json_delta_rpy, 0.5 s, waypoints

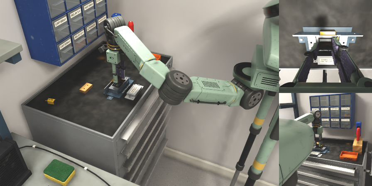R 774 62 68, 0 0 -100, -9 -100 0, 33. Base. Camera 347 948 734, 27 -74 -61, -94 -34 0

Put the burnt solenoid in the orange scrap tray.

{"arm": {"position": {"x": -1.2, "y": -2.6, "z": 19.1}, "rotation": {"roll": 0.2, "pitch": -0.5, "yaw": 0.0}, "grip": 0.00}, "base": {"forward": 0.0, "left": 0.1, "turn_left": 0.0}}
